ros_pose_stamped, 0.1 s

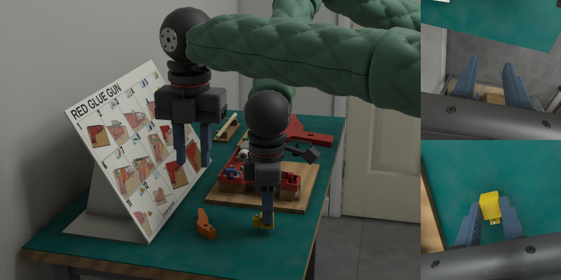R 640 298 43, 0 0 -100, -9 100 0, 25. L 757 429 212, 0 0 -100, -99 13 0, 32. Base. Camera 574 1326 594, 16 -92 -36, -99 -16 -3
right_pose: {position: {x: 0.6403, y: 0.2984, z: 0.0427}, orientation: {x: 0.045, y: -0.999, z: 0.001, w: 0.002}}
right_gripper: {position: 0.0246}
left_pose: {position: {x: 0.7571, y: 0.4293, z: 0.2122}, orientation: {x: -0.659, y: 0.752, z: 0.001, w: 0.000}}
left_gripper: {position: 0.0321}
base: {forward: 0.0000, left: 0.0000, turn_left: 0.000}

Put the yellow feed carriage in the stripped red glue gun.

right_pose: {position: {x: 0.6449, y: 0.2885, z: 0.0652}, orientation: {x: 0.115, y: -0.993, z: 0.001, w: 0.002}}
right_gripper: {position: 0.0132}
left_pose: {position: {x: 0.7567, y: 0.4293, z: 0.2126}, orientation: {x: -0.659, y: 0.752, z: 0.001, w: 0.000}}
